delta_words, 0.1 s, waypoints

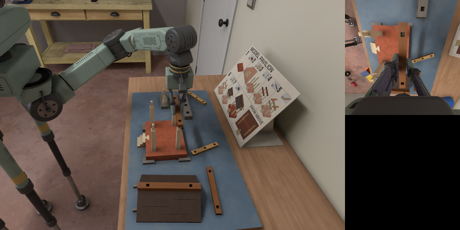R 34 476 605, 1 100 0, 99 -1 11, 17. Base. Camera 670, 2 65 76, 100 -3 0

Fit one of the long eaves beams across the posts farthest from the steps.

R right 1 down 18 near 1 tipaway 0 close 17 B499500500
